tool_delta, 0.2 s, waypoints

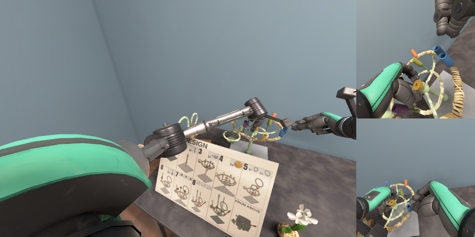R 431 326 400, -46 70 55, 77 0 64, 0, tips 14 41 124, 23 49 125, 6 50 125, -10 41 60, -21 40 54. L 355 407 520, 4 97 25, -71 20 -67, 33, tips 15 -23 124, 24 -71 125, 6 -71 125, -10 -41 66, -21 -39 60. Base. Head 48 28. Camera 609, -5 53 85, 100 9 0

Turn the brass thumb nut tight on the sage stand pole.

Rt500503499i500499500m500499499r500500500l501500500 L501500500500500501483t500490500i500510500m500511500r500500500l500500500 E500500
